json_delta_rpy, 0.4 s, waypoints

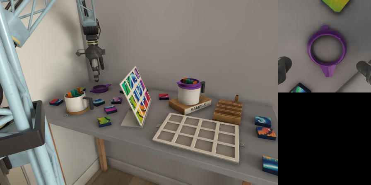R 615 -426 103, -2 0 -100, 96 -29 -2, 113, tips 0 -69 176, 30 125 157, 0 67 178, -30 124 157. Base. Camera -460 -209 420, 84 -38 -39, -43 -90 -5

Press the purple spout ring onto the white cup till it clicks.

{"arm": {"position": {"x": 6.4, "y": -2.7, "z": -35.3}, "rotation": {"roll": -0.4, "pitch": -1.2, "yaw": 0.9}, "thumb": {"thumb_x": 0.0, "thumb_y": -0.4, "thumb_z": -0.1}, "index": {"index_x": 0.0, "index_y": -0.5, "index_z": 0.6}, "middle": {"middle_x": 0.0, "middle_y": 0.3, "middle_z": 0.0}, "ring": {"ring_x": 0.0, "ring_y": 0.2, "ring_z": -0.2}}}
